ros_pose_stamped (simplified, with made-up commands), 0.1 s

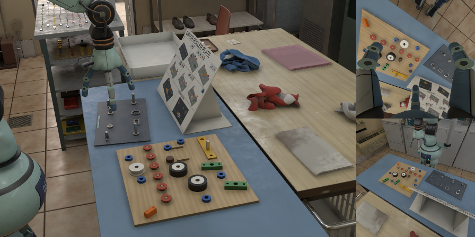R 344 22 1128, 0 0 -100, 0 100 0, 142, tips 0 -82 147, 71 41 147, -71 41 147. Base. Camera 260 -1212 1685, 20 86 -47, 97 -25 -4
pose: {position: {x: 0.3444, y: 0.0224, z: 1.1285}, orientation: {x: 0.000, y: -1.000, z: 0.000, w: 0.001}}
gripper: {position: 0.1421}
thumb: {thumb_x: 0.0000, thumb_y: -0.0818, thumb_z: 0.1467}
index: {index_x: 0.0707, index_y: 0.0408, index_z: 0.1467}
middle: {middle_x: -0.0707, middle_y: 0.0408, middle_z: 0.1467}
base: {forward: 0.0000, left: 0.0000, turn_left: 0.000}

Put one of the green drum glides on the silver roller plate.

pose: {position: {x: 0.3509, y: 0.0210, z: 1.1255}, orientation: {x: 0.000, y: -1.000, z: 0.000, w: 0.001}}
thumb: {thumb_x: 0.0000, thumb_y: -0.0798, thumb_z: 0.1467}
index: {index_x: 0.0687, index_y: 0.0398, index_z: 0.1467}
middle: {middle_x: -0.0687, middle_y: 0.0398, middle_z: 0.1467}
base: {forward: 0.0001, left: 0.0001, turn_left: 0.001}
